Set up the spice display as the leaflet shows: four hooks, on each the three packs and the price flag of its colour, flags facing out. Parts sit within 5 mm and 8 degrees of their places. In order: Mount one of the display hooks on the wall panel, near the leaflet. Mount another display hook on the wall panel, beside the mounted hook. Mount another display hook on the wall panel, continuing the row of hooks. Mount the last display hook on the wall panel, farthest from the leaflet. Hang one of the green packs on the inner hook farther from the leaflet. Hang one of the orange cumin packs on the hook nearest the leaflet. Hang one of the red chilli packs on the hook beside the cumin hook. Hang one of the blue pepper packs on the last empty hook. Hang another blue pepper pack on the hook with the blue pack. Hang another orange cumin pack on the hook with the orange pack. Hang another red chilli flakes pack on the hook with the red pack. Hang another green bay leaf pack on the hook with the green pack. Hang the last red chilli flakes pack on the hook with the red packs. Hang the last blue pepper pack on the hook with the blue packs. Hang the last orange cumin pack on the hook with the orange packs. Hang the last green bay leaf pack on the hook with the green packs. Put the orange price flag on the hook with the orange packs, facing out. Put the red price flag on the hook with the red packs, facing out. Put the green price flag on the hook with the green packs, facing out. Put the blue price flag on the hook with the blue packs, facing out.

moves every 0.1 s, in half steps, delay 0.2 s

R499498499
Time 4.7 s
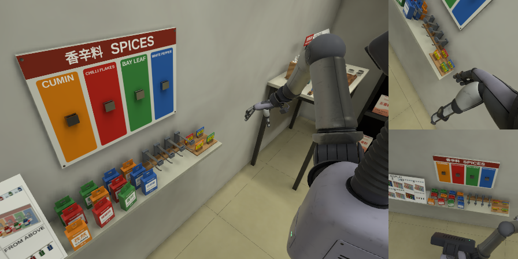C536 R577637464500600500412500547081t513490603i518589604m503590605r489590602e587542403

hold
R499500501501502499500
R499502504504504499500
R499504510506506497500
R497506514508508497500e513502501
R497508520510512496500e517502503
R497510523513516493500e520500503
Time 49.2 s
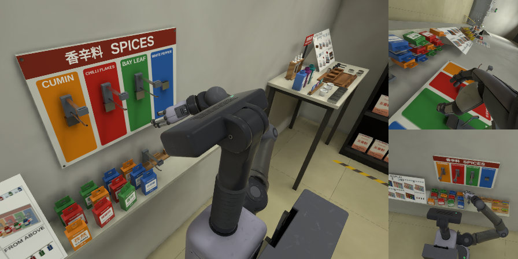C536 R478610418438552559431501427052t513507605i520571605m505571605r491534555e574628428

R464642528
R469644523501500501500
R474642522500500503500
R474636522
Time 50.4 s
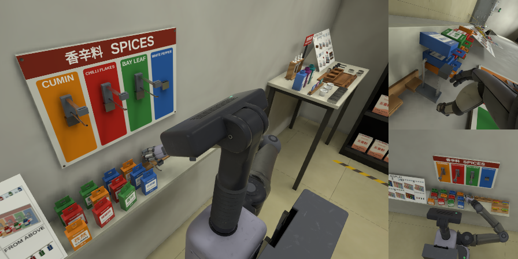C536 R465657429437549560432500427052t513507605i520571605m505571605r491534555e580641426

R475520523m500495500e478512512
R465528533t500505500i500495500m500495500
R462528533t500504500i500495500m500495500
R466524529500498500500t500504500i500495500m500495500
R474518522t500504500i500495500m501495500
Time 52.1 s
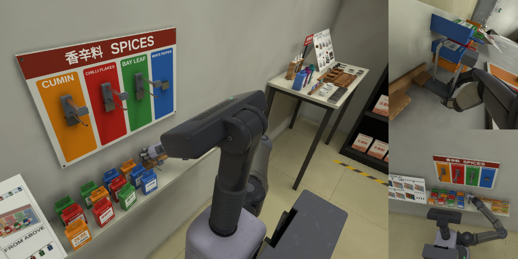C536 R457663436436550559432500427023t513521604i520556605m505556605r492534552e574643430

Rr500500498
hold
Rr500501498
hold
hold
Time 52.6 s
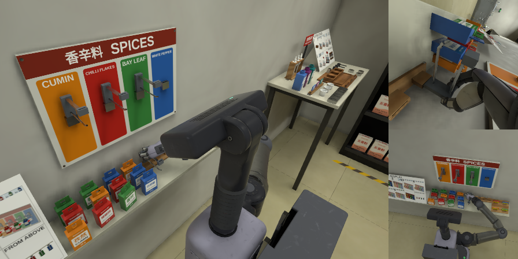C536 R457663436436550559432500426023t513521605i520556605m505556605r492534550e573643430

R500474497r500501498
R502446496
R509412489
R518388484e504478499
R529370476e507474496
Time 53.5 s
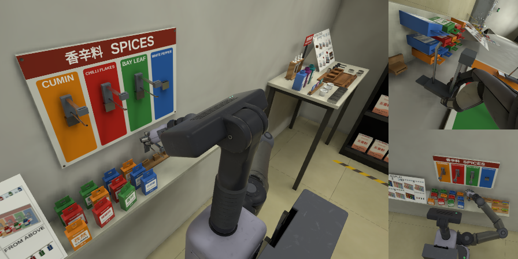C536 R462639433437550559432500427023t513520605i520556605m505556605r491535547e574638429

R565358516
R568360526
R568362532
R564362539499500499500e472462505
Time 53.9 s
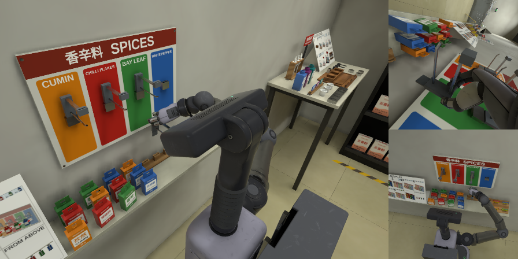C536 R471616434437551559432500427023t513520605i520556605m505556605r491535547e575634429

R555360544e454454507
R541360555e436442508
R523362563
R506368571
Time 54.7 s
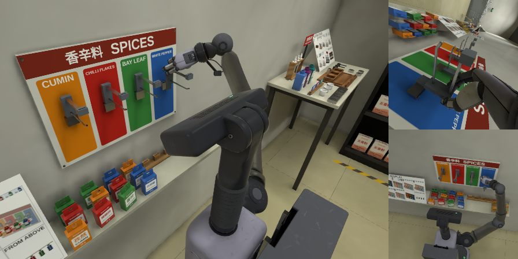C536 R483575452437552558433500426023t513520605i520556605m505556605r491535547e558615429

hold
hold
hold
hold
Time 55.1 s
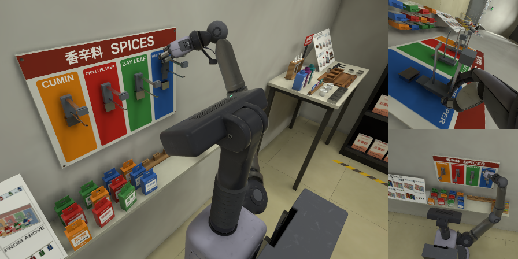C536 R479569458437552558432500426023t513520605i520556605m505556605r491535547e549607425

hold
hold
hold
R500500497t501521494r500501500
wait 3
R497508497499500496500
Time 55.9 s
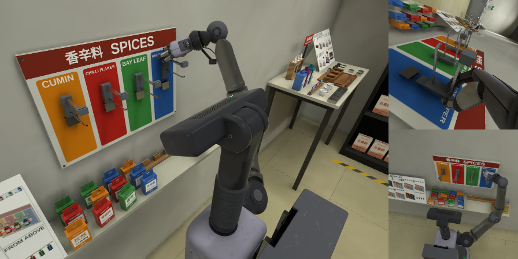C536 R479569459437552558432500427023t512520605i520556605m505556605r491536547e549607425

R494518497499500493500
R493526498
R496532498
R499538499e516534518
R500540497
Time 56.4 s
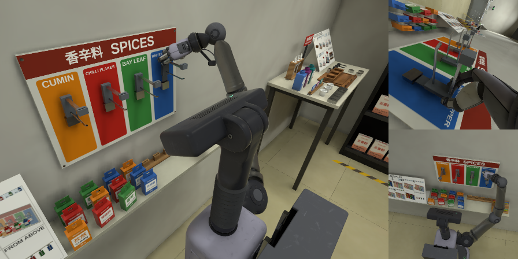C536 R478572459439554558432501427023t512520605i520556605m505556605r491536547e549607426

R500532497
hold
R499506496500498500500
hold
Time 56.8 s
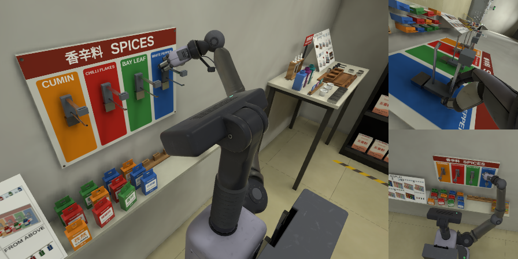C536 R478578459439554558432501427023t512520605i520556605m505556605r491536547e552613428

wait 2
Rt501511498i499495499m500495499
R500498497t501500500i500499500m500499500
R500496497t500499500i500501500m500501500
R503492494t500498500i500503500m500503500
R510482488t500497500i500504500m500504500
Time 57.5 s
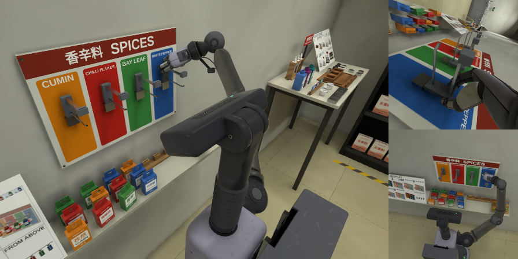C536 R478578459438554557432501426024t512519605i520556605m505556606r491536547e552613429

R519470477t500493500i500508500m500508500r500499502
R533462456t500487500i500515500m500515500r500498505
R545460436r500498506
R554466420t501493499r500499505
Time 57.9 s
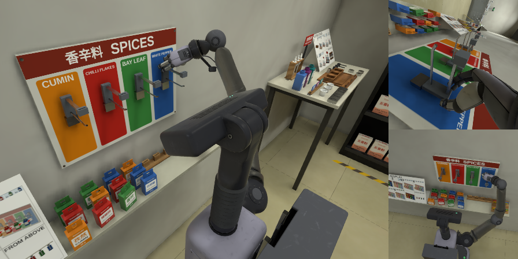C536 R479576457438554557432501426033t512515605i520561606m505561606r491536547e552612428

R557474411r500500504e538502494
R549484421r500500502
R538490438
R523494460r500500501
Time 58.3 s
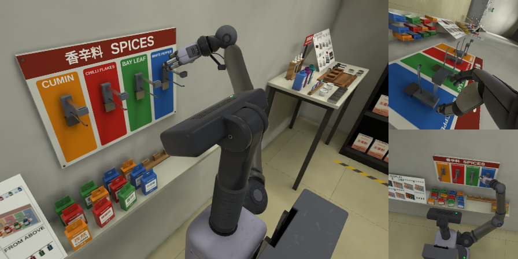C536 R487571447438554558432501426056t512505604i520574606m505573606r492534554e557611427

hold
hold
hold
hold
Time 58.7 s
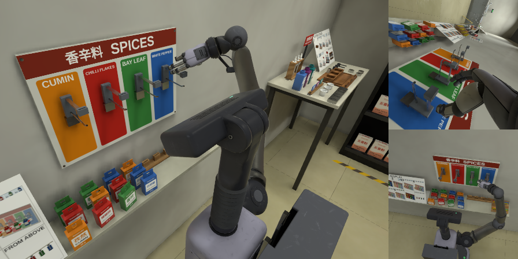C536 R492570439438554558432501426056t513505604i520574605m505574606r492534555e561611426

hold
Rt500499501i500502500m500501500r500499501
Rt500494501i499507500m500505500r500498511
Rt500489500i498510500m499511500r499507531
Rt500487499i498513499m499513500r498538544
Rm499511499r498552534
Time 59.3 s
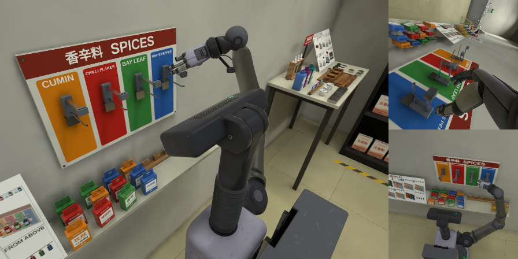C536 R492570439438554557432501426064t513501605i520578606m505577606r492532563e561611426

Rt500495499r499543514
Rr500524500
Rr500512498
hold
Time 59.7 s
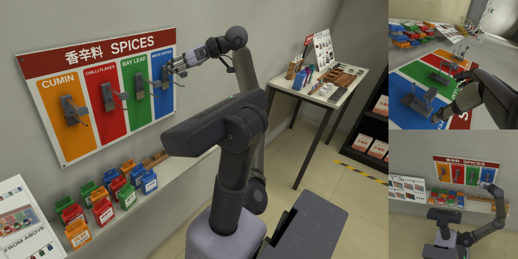C536 R492570439438554557432501426081t513490603i518589604m504589605r489582603e561611426

B499500500
B491501500
B476503500
B461506500
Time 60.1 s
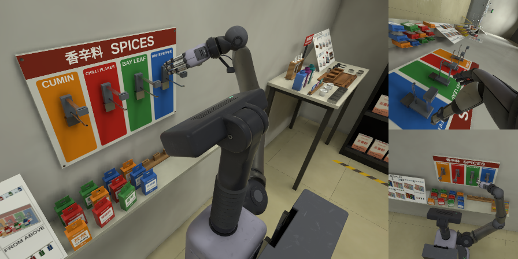C536 R492570439438554557432501426081t513489603i518589604m504590605r489590602e561611426

B451508501
B447508501
B451507500
B462506500
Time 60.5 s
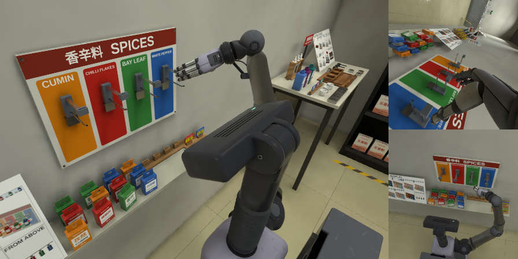C536 R503570424438554557433501426081t513489603i518589604m504590605r489590602e570611415

B477504500
hold
hold
hold
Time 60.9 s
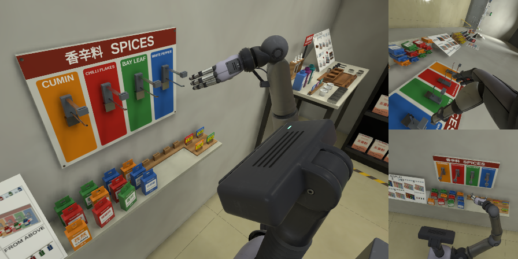C536 R513569412438553558433501426081t513489603i518589604m504590605r489590602e581611401

hold
hold
hold
hold
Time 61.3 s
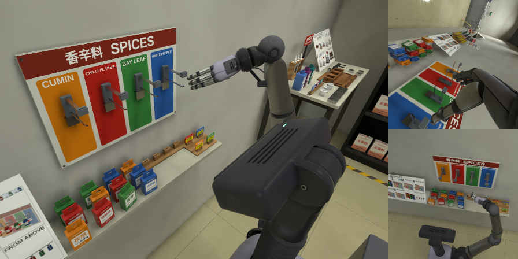C536 R512570414438554557433501426081t513489603i518589604m504590605r489590602e580611401

hold
R499506499e500508500
R500518497e500520500
R499538499e501538501
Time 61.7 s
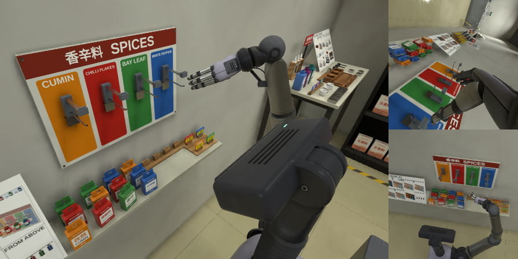C536 R512570414438554557433501426081t513489603i518589604m504590605r489590602e580611401

R499556499e507554502
R499564499e507562502
R499566499e507566502
R500560497e501562501
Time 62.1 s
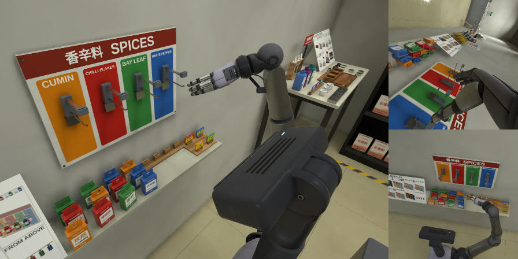C536 R512576414438554557433501426081t513489603i518589604m504590605r489590602e581616401

R499558496e501560501
R499552496e500554500
R499552499e500552500
R499542499e494546497
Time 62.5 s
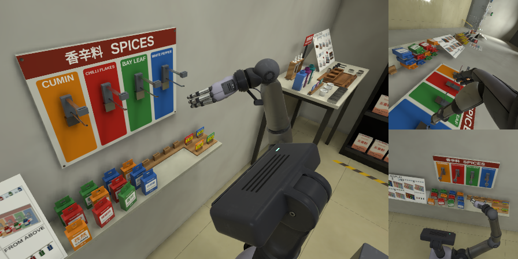C536 R512586414438554557433501426081t513489603i518589604m504590605r489590602e582626402

R499528499e492534497
hold
hold
hold
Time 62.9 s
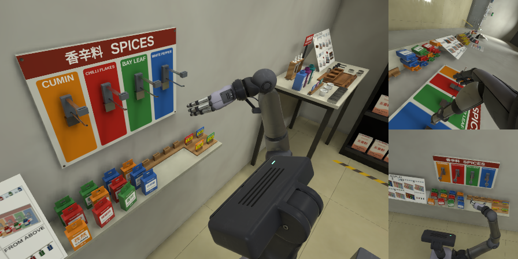C536 R512593414438554557433501426081t513489603i518589604m504590605r489590602e581633401

hold
R488520490500498500500t500502501i500497501m500497500r500497500
R475540479501496501500t500504501i500495501m500498500r500496500
R456570467503494503500t500510503i499492503m500496501
R444592457503494503500t500502500i499500500m500498500
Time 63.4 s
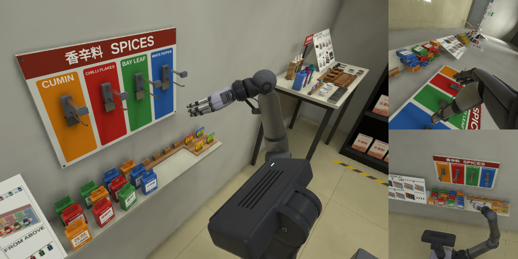C536 R512593413438554557433501426081t513490603i518589604m504589605r489590602e581634401

R435608451501492504500t500499500i500502500
R431616447501492504500
R430618445503490506500e525558509
R428620444503488506500
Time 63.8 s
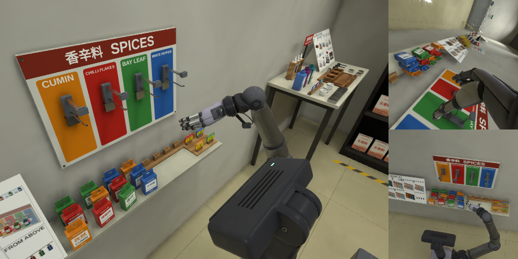C536 R504606408436552556435501424079t512494604i517585605m504586605r489586602e585642403

R427620445504488504500
R428620444503488506500
R428618444503488506500
R428618444503488506500
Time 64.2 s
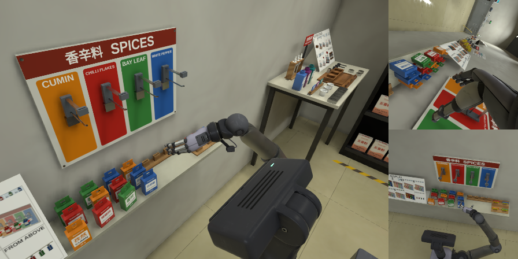C536 R492624400431549554439500421081t512493604i518586605m504586605r489586602e588650405

R428618444504490504500
R428618444504490504500e470530514
R428618444503490506500
R427618445503488506500
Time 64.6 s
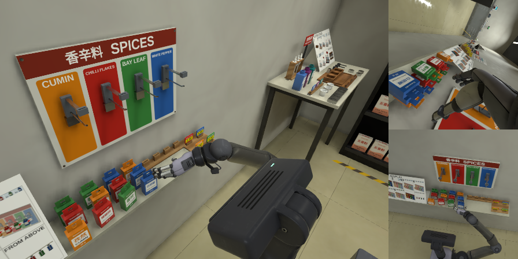C536 R481643392427546551443500418081t512493604i518586605m504586605r489586602e588655406

R428618449503490506500
R428612458504490504500
R436594475
R447572492e453536508
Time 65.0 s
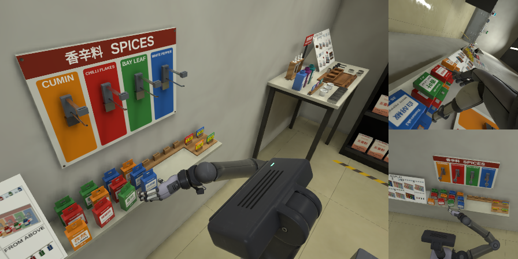C536 R469661383423543547447500415081t512493604i518586605m504586605r489586602e581660408

R465544500
hold
hold
hold
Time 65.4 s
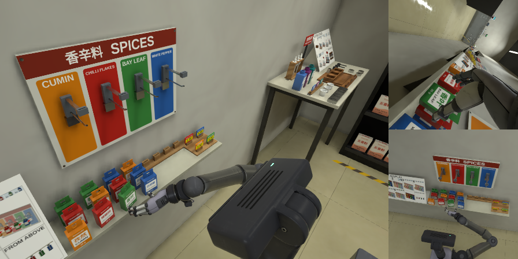C536 R460674381421542546450500413081t512493604i518586605m504586605r489586602e573665410

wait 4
R500498500
hold
R499498501
hold
R499500499
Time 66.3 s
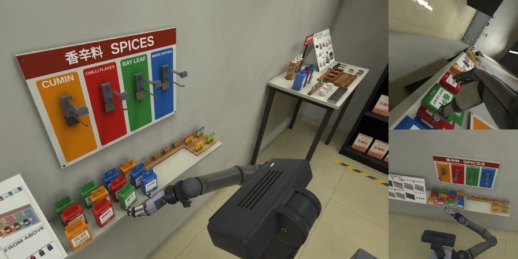C536 R460675381421542546450500413081t512493604i518586605m504586605r489586602e572666410

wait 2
R484506506499500501500t500504500i500498500m500495500r500495500
R467514514i500497500m500494500
R454522524t500505500i500497500m500494500r500494500
R451524526t500504500i500496500m499494501r500494500
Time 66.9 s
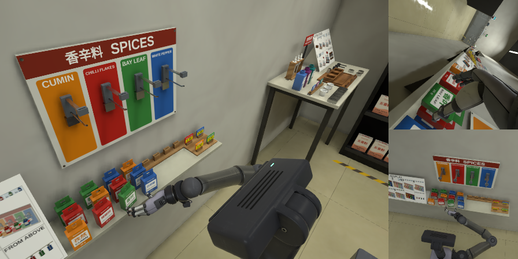C536 R459675381421542546450500413079t512494604i518585606m504585605r489585602e572666410

R458520523t500505500i500496500m499494500r500494500
R468516516t500505500i500496500m500495500r500494500
R480508508t500505500i500496500m500495500r500494500
R489504502t500505500i500496500m500495500r500495500
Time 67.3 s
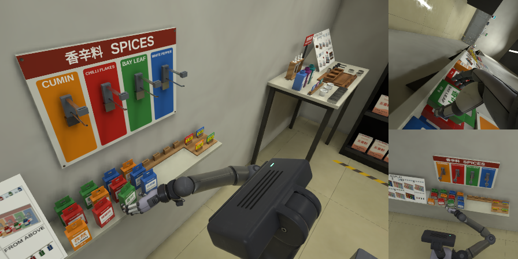C536 R452679385421542545450499413066t513500605i518580606m503576605r489577602e567667410

Rt500505500i500496500m500495500r500495500
Rt500499500i500496500m501500500r500499500
Rt500499500i500496500m500501500
Ri500496500
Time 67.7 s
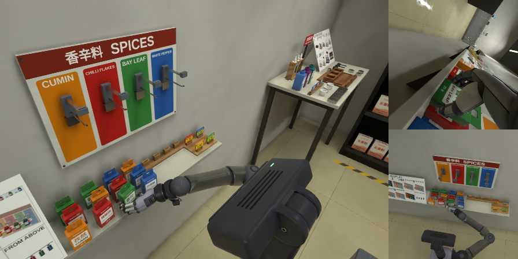C536 R450680387421541545450499413057t513504604i518574606m503572605r489571602e565667410

Rt500501500i500496500
Rt500502500i500501500
Rt500507501i500499500m500498500r500499500
Rt501511501i500497500m500497500
R501496499t501509500i500495500
R509478495r500498500
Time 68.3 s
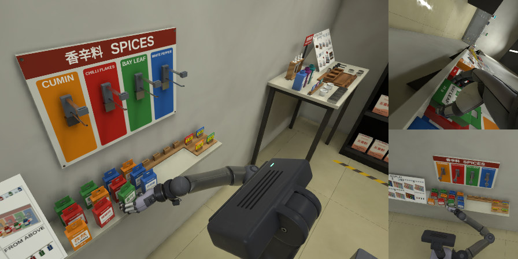C536 R450680387421541545450499413056t512503604i518572606m503572605r489572602e565667410

R519454494
R539424492500502500500t500507500e530470500
R557402494500504500500t499507500e544462497
R570388495500508500500e554462496
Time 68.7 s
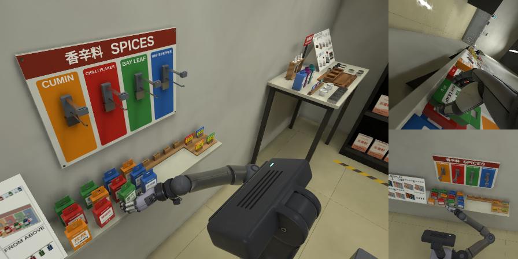C536 R451678387421541545450500413054t513505605i518571606m503572605r489571602e566666410

R576380500500508500500
R573376511500510500500
R570376525500510500500
R561378545501512499500
